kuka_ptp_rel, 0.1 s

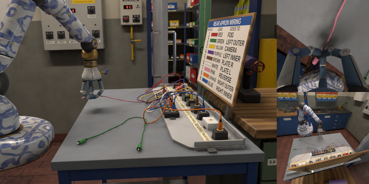R joints -33 23 18 110 -9 48 131, 345 317 909, 0 0 -100, 26 -97 0, 2, tips 0 -13 132, 4 2 133, -9 5 132. Torso joints 493. Base. Camera 519 -863 1203, 3 97 -22, 100 -4 -3

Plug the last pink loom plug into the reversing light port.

PTP_REL {A1 3.49, A2 -2.78, A3 0.56, A4 3.57, A5 0.53, A6 -0.89, A7 -7.83}
GRIP(0.1)
SET_index({index_x -1.0, index_y 0.4, index_z -0.3})
